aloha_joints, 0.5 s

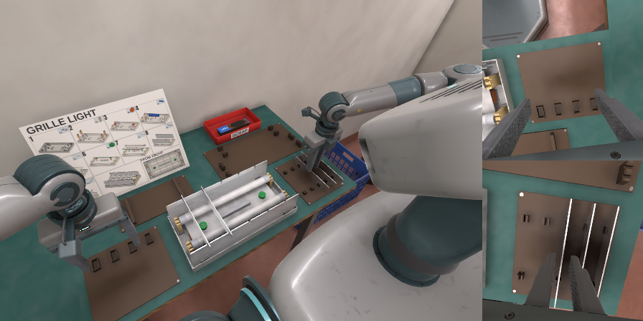R joints 99 66 -111 133 -97 78 -115, 433 -330 59, 0 0 -100, 3 -100 0, 22. L joints 127 70 -124 139 100 -82 -114, 395 344 166, 0 0 -100, -3 100 0, 100. Torso joints 611. Base. Camera 54 221 734, 57 -37 -73, -51 -86 3
[2.224, 1.218, -2.156, 2.418, 1.740, -1.435, -1.988, 0.78, 1.722, 1.156, -1.938, 2.319, -1.685, 1.361, -2.010, 0.17, 0.611, 0.000, 0.000, 0.000]

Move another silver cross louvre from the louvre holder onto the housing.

[2.224, 1.217, -2.156, 2.418, 1.740, -1.435, -1.988, 0.78, 1.703, 1.150, -1.944, 2.313, -1.705, 1.348, -2.005, 0.17, 0.611, 0.000, 0.000, 0.000]
